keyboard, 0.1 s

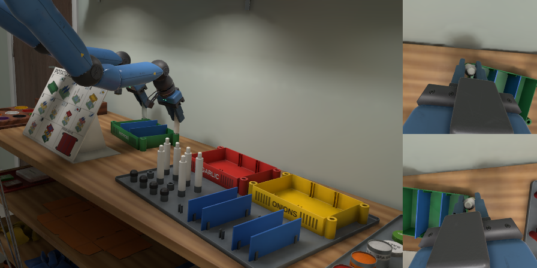R -69 410 1683, 32 85 41, 78 1 -62, 25. L -223 410 1903, 41 85 34, 64 0 -77, 24. Base. Camera 527, 2 27 96, 100 -6 0

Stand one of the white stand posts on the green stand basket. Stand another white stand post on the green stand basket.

R> a1 f2 x25 L> f3 x24
